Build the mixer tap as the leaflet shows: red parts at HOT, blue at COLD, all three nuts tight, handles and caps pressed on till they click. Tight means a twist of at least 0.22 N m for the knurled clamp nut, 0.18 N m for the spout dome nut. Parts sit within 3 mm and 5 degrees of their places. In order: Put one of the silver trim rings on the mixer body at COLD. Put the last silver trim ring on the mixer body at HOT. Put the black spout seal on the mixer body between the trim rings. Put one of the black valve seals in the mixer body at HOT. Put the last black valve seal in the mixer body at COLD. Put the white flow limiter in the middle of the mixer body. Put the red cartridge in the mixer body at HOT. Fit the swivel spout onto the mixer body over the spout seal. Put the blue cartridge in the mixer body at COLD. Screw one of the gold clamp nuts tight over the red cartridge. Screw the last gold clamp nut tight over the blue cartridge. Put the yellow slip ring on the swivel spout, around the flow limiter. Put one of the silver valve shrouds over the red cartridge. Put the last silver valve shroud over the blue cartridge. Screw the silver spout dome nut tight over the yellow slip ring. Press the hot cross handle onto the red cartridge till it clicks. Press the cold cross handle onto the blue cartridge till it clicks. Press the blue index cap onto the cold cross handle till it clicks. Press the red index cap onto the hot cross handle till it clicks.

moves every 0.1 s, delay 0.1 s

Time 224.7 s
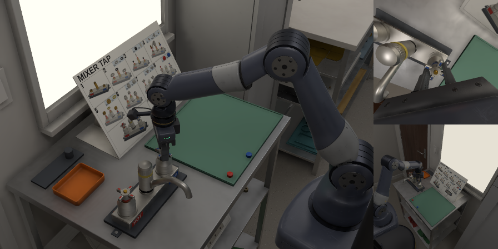C540 R484739494498600501478499598033e557641473

R502497500
hold
hold
R502497501500500500513
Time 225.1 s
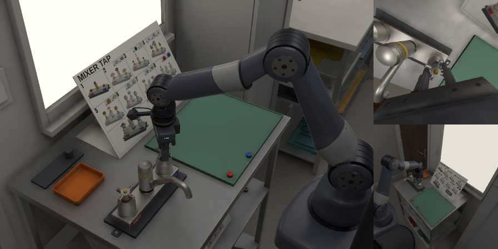C540 R484739494498600501478499598033e557641473

hold
hold
hold
R501494500
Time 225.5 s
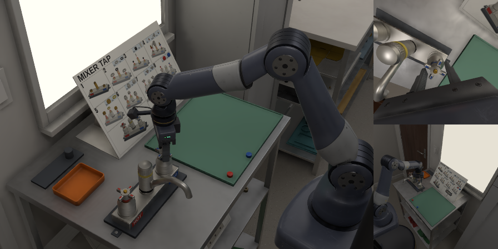C540 R484738494498600501478499598046e557641473

R502483500500501500500
R511478503500505500487
R526483509500512500500
R541492515500519500500
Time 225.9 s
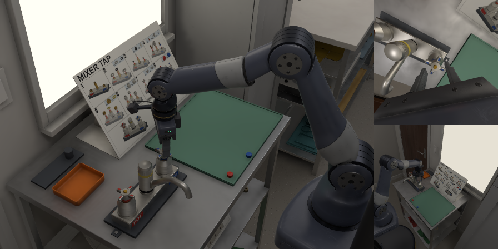C540 R486733494498600501481499598042e561639473

R553502519499524500500
R558511520499527500500
R558516520500528499500
R557519519500527499500
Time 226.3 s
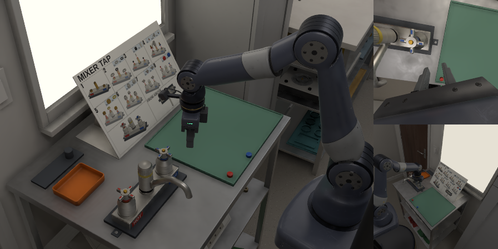C540 R507733502498600500516500599033e575632473

R557521520500527499500
R556523520500527499500
R553525519500526500500
R548525516500523500500
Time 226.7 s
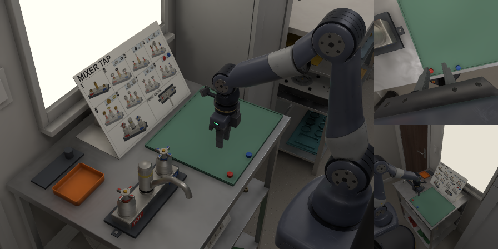C540 R531742510499600500554501584033e585629475

R542524514501519499500
R531521511501514499500
R520517507500509499500
R510511504500505499500
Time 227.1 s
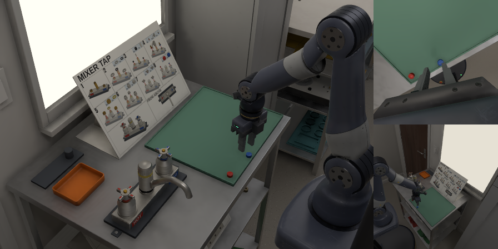C540 R549753516499600501576500565033e588629479

R503505502
R501501500
hold
hold
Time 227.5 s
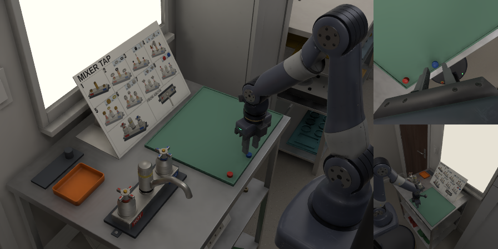C540 R552756517500600501579500561033e587630481

hold
hold
R499500500
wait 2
R501500500
hold
R501501500
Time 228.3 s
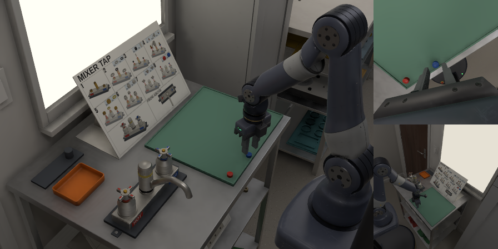C540 R552756517500600501579500561033e586630481

R501508500
R501515500
R500514500
R500509500
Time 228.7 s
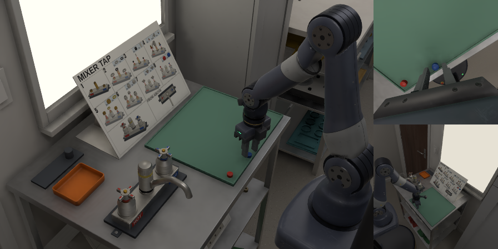C540 R552761517500600501579500561033e583632484

R501504499
hold
hold
R500500500500500501467
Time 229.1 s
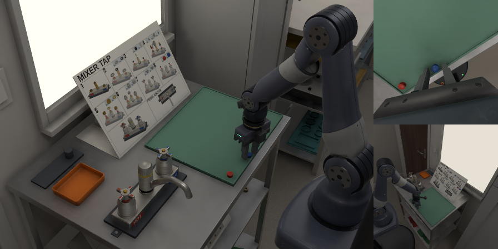C540 R552762517500600501579500561033e582632485

hold
hold
hold
hold
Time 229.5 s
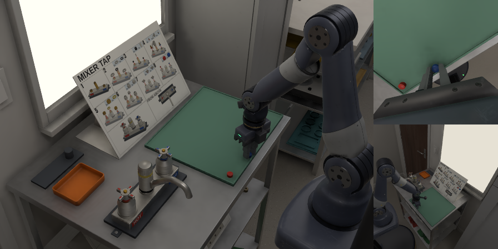C540 R552762517499600501579500561018e583632485

hold
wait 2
R495490498
R487480495
R474472490
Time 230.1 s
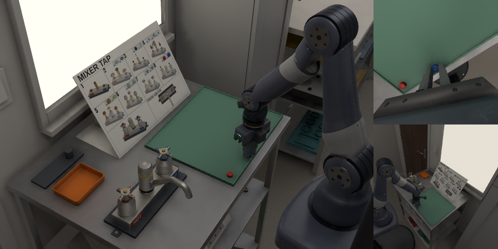C540 R551761517499600501579500561018e583631484

R461470486
R454470484
R452472483
R451473483
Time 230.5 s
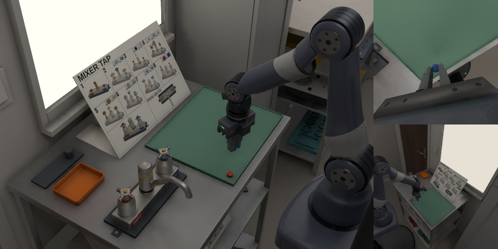C540 R535748511499600501579500561018e584629476

R450474483
R450476483
R450478482
R450480482
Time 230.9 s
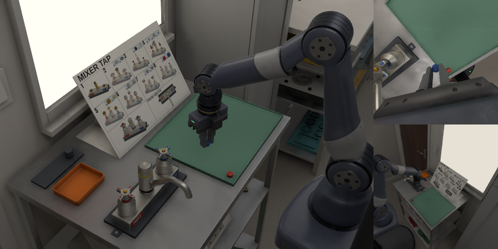C540 R513737504499600501579500561018e577631474

R451483483
R457488485
R464493487
R476501491
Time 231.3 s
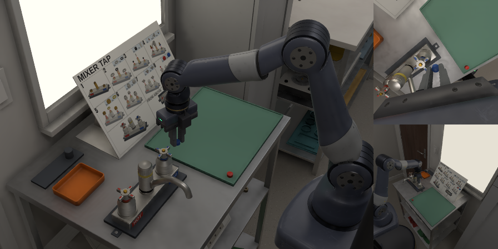C540 R492729496499600501579500561018e565636472

R486506495
R494505498
hold
hold
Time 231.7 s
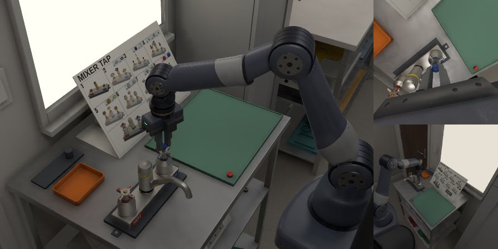C540 R484731494499600500579501561018e560639472

hold
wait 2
R502499501
hold
hold
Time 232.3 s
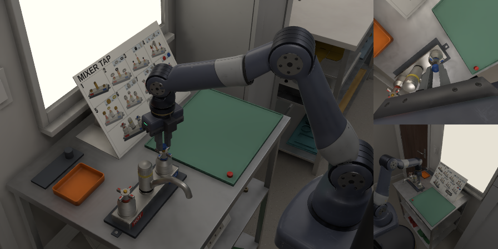C540 R484731494499600500579501561018e560639472

R502499500
hold
hold
R501501500
R501503500
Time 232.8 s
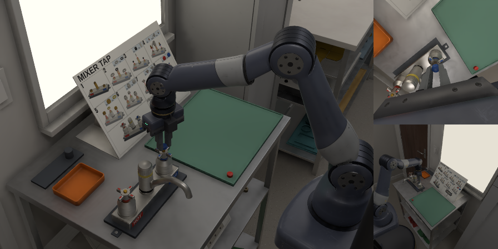C540 R485731494499600500579501561018e560639472

R501505500
R501505500
R501504501
R501504501
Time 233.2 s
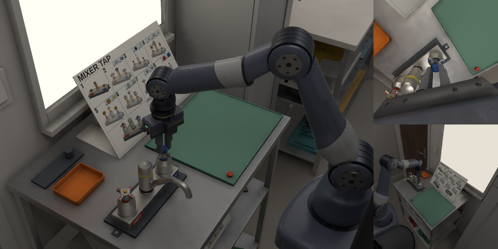C540 R484733494499600500579501561018e559640473

R502505500
R502505500
R502507500
R502509500
